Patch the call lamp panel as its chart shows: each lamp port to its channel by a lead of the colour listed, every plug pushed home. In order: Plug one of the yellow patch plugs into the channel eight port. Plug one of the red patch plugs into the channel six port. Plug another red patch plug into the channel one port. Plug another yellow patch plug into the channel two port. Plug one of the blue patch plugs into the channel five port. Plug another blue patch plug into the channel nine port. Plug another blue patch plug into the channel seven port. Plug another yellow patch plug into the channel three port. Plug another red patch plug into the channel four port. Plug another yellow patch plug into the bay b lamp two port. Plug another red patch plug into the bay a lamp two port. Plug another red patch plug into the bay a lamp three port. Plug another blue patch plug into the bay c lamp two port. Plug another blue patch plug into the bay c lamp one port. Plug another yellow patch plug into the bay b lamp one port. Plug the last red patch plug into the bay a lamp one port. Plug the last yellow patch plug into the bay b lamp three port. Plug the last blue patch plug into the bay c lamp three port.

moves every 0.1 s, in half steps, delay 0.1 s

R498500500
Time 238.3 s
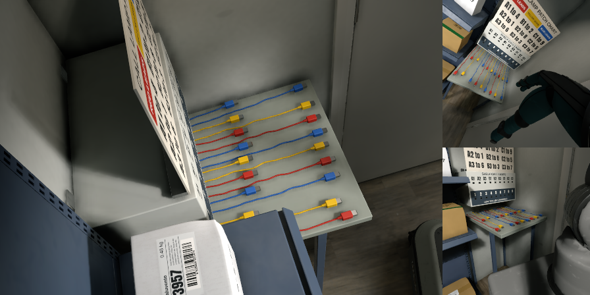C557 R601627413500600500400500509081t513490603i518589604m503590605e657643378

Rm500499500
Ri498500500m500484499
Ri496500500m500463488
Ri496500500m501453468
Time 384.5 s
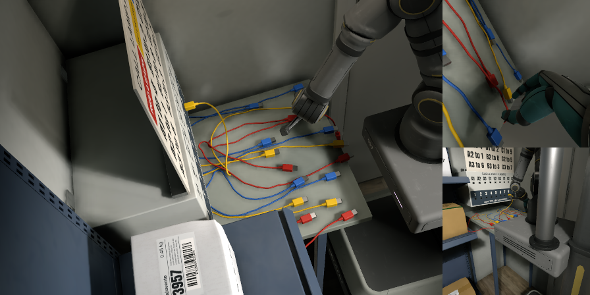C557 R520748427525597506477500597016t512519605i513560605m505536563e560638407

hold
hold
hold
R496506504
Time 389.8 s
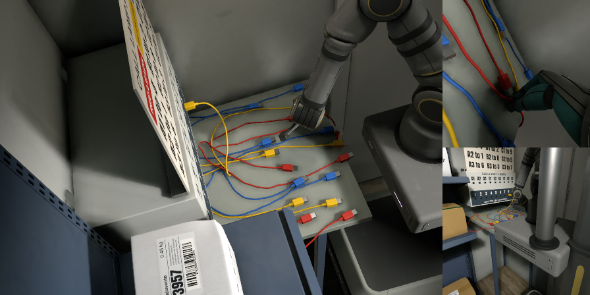C557 R519759430525597506477500597000t508536605i514540604m505538555e551644414

R486460497
R478450495
R469444492
R461446488
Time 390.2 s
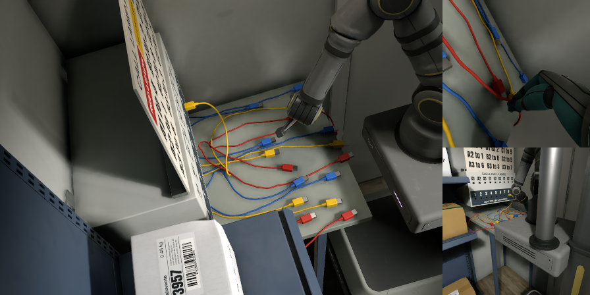C557 R517753429525597506477500597000t508536605i514540604m505538556e554642412

R453450487
R447460487e496504502
R441472486
R437490486
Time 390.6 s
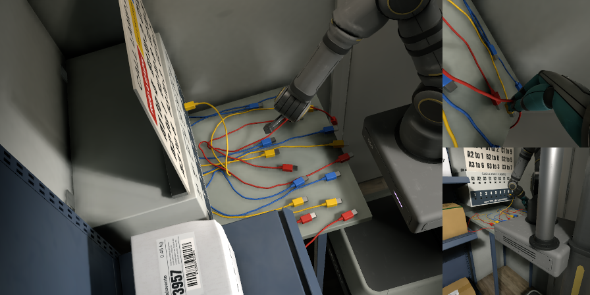C557 R510746427525597506477500597000t508536605i514540604m505538556e557640410

R435504486
R435518486
R437528488t505511497i501492497
R441536490t506512497i502491497m500499500
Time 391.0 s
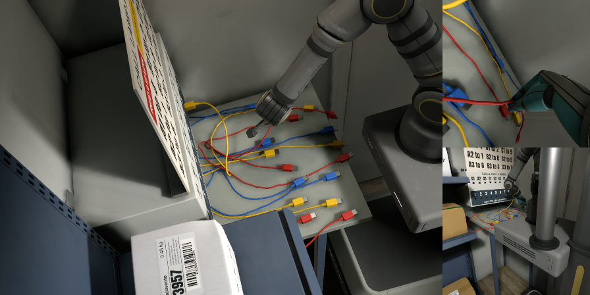C557 R500746425526596506478500597000t508536605i514540604m505538556e551644412

R443544490t506513496i502491496m500500499
R451544491t506514496i502490496m500500498
R457542493t505515495i500490495
R470532496m500500498
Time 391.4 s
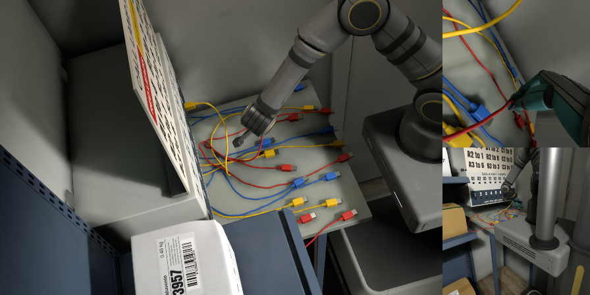C557 R491753424526596506477500597000t508538605i515538604m505538554e542651414

R482520497
R490510499t507513496i502491496
Rt506509498i501494498
R498502500t506508498i501495498m500499501
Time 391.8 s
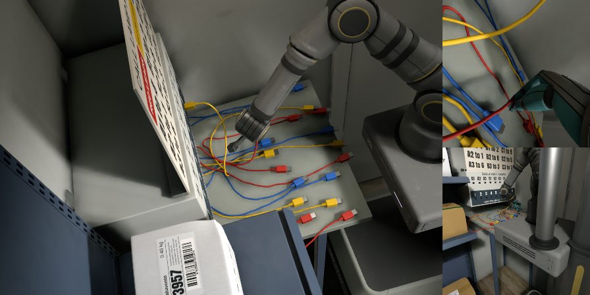C557 R488756423526596506477500597000t507538605i515538604m505539554e538655414

hold
Rm500499502
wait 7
R504496494498498502500
R511494485498494504500e514488503
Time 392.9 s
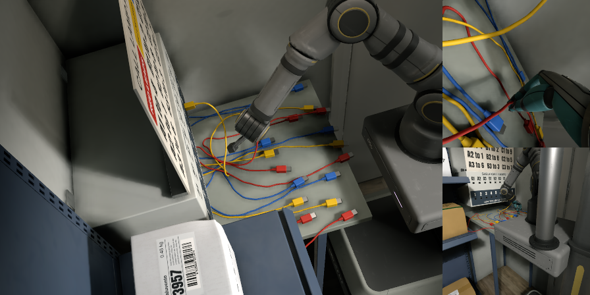C557 R488756423525597506477500597000t508537605i515539604m505538555e538656414

R520488471495488508500
R525484458493484512500
R525482446489480517500
R518484439489478519500t506510497i501493497
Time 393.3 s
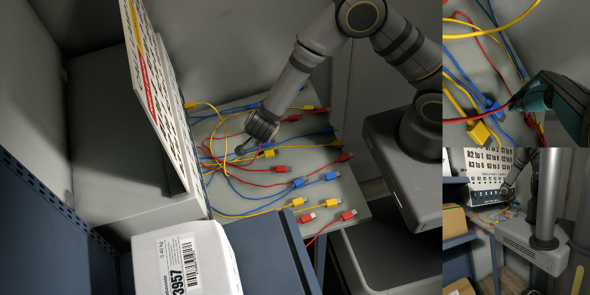C557 R491755418520598505471501596000t508537605i515539604m505538555e541652413

R506488433489478519500t506511497i501492497
R492492432489476519500t506510497i501493497
R478498433491476521500t506509498i501495498
R470500436491474523500
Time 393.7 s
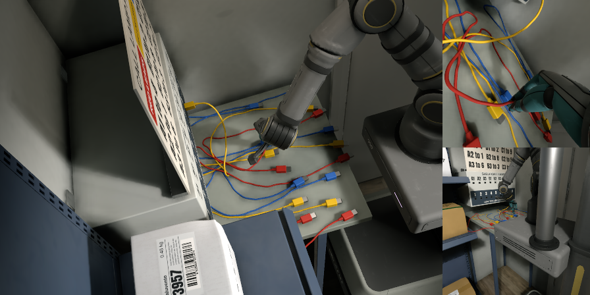C557 R491753408510600501459503591000t507537605i515538604m505538555e546647410

R466504442491476521500t506509498
R469504452493480518500
R476504468495486514500
R485502481
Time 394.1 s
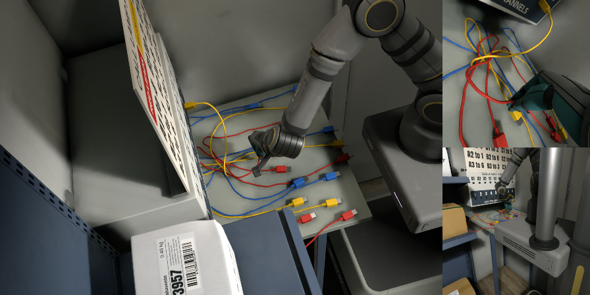C557 R486753399499600498448501586000t508537605i515539604m505538556e545647407

R491502491498494504500
R496500496
R498500500500498502500
Re498502506
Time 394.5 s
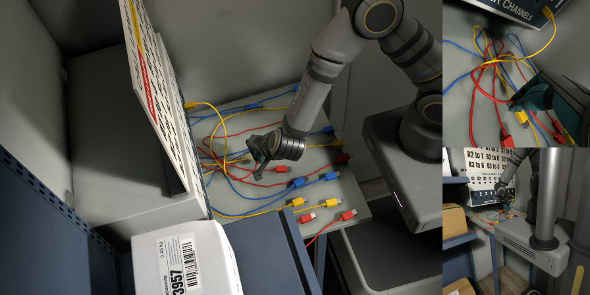C557 R485754397496600497445500584000t508537605i515539604m505538556e545647407

hold
hold
hold
R500500494t506510498i501494498
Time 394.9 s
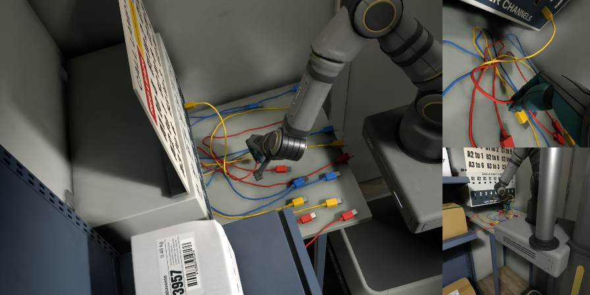C557 R485754398495600497445500584000t508537605i515539604m505538556e545647407

R499500486
R496502474t505504499i500500499m500499502
R496502466t504492500i498510501m500499503
R496502468t504485500i497520502m500499506
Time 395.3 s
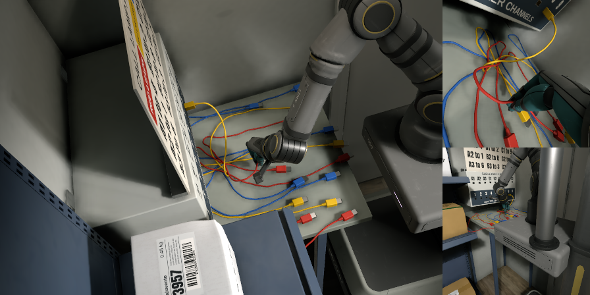C557 R484754395495600497445500584000t508537605i516539604m505537556e544647407

R496502476t505483499i497520500
Rt502488499i498513500
R500500494t501495500i500504500
Rt500499500m500500501
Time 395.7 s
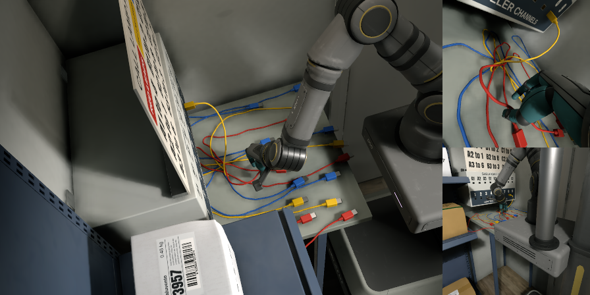C557 R484754391495600497445500584014t512521604i513558605m505537562e542648405

Ri500499500
hold
R500498502
R500490502
R504480504
R510462507
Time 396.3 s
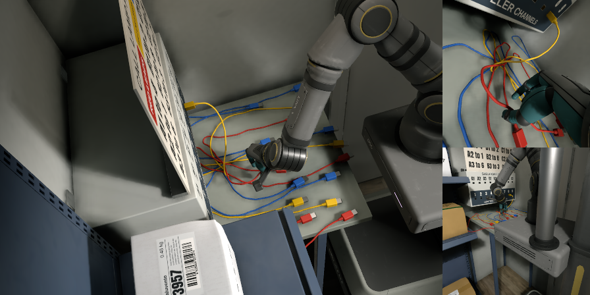C557 R484754391495600497445500584014t512521604i513558605m505537562e543648405

R519446517
R532438532500500498500
R545440547502500496500
R554454565505496492500
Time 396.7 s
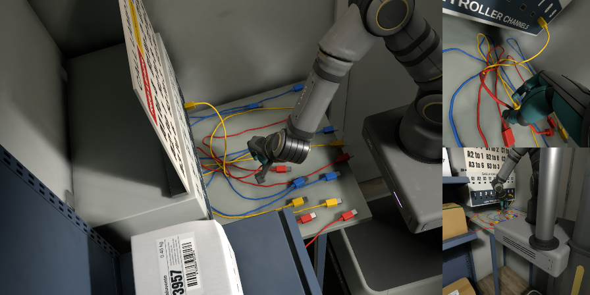C557 R487747393495600497445500584014t512521604i513558605m505537562e550643405

R559470578511494485500
R562490588517490479500
R560502590518488475500
R551508577516490475500
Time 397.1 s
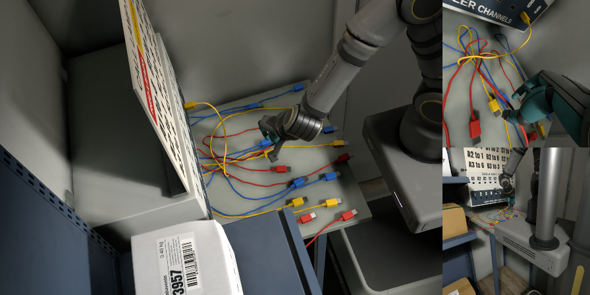C557 R496741404501600502443499582014t513521604i513558605m505537562e562636402

R538508560515492479500
R522506537
hold
hold
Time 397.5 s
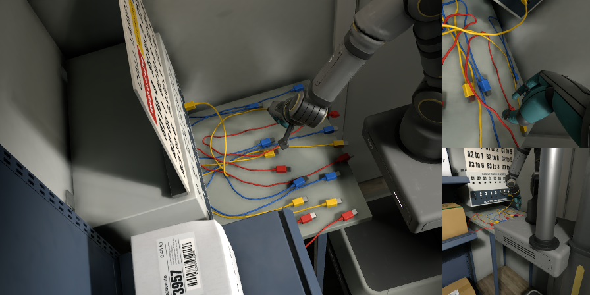C557 R503742415512599510439500579014t513521604i513558605m505537562e565635402

hold
hold
hold
hold
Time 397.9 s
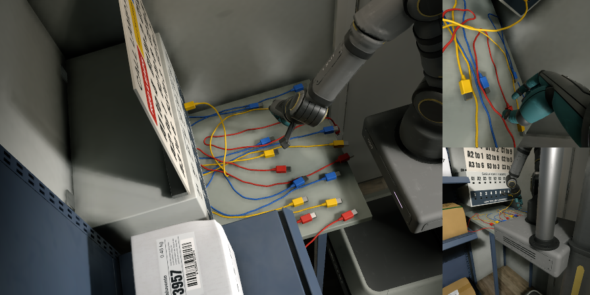C557 R504742416513599511439500579014t513521604i513558605m505537562e565636402

hold
hold
hold
hold
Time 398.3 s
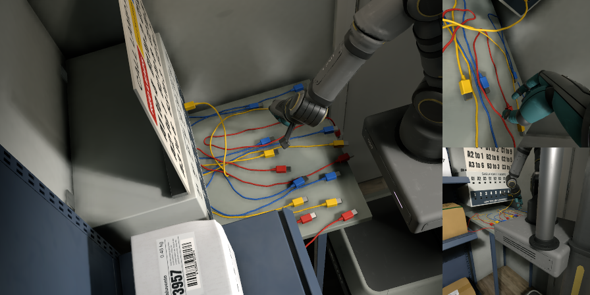C557 R504742416513599511439500579014t513521604i513558605m505537562e565636402

hold
hold
hold
hold
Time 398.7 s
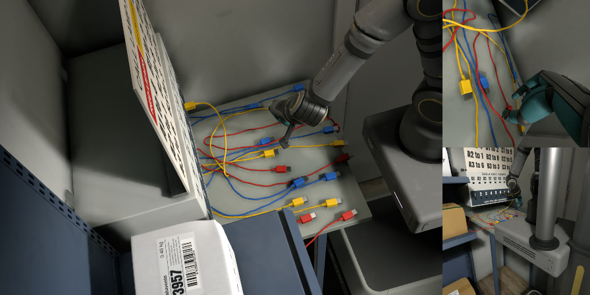C557 R504742416513599511439500579014t513521604i513558605m505537562e565636402

hold
hold
hold
hold
